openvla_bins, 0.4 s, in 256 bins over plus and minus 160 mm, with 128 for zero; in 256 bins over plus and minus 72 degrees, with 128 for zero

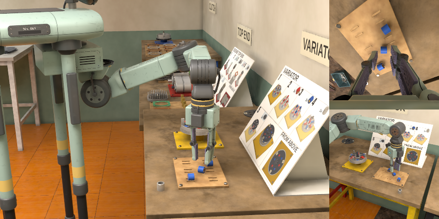R 108 131 1229, 2 96 29, 90 12 -43, 30. Base. Camera 555, -1 -96 -30

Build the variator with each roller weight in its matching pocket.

127 143 132 128 127 128 63 128 128 128
